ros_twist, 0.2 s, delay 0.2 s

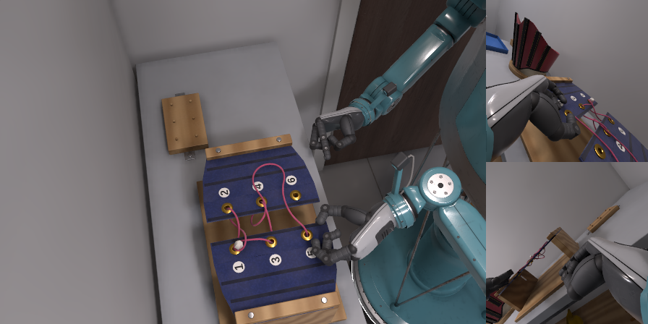R 351 -156 812, 45 89 0, 89 -45 1, 0, tips 21 44 80, 18 47 124, 6 44 74. L 457 30 894, 82 -47 -33, -49 -87 0, 15, tips 17 -26 107, 17 -68 107, 6 -44 76. Base. Camera 636 326 1674, -11 -51 -85, -97 25 -3

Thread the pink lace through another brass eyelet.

right_twist: {linear: {x: 0.000, y: 0.000, z: 0.000}, angular: {x: 0.00, y: 0.00, z: 0.00}}
right_gripper: {position: 0.000}
right_thumb: {thumb_x: 0.000, thumb_y: 0.000, thumb_z: 0.000}
right_index: {index_x: 0.000, index_y: 0.000, index_z: 0.000}
right_middle: {middle_x: 0.000, middle_y: 0.000, middle_z: 0.000}
left_twist: {linear: {x: -0.121, y: -0.028, z: 0.009}, angular: {x: -0.34, y: -0.52, z: -0.22}}
left_gripper: {position: 0.015}
left_thumb: {thumb_x: 0.000, thumb_y: 0.000, thumb_z: 0.000}
left_index: {index_x: 0.000, index_y: 0.000, index_z: 0.000}
left_middle: {middle_x: 0.000, middle_y: 0.000, middle_z: 0.000}
cmd_vel: {linear: {x: 0.000, y: 0.000}, angular: {z: 0.00}}
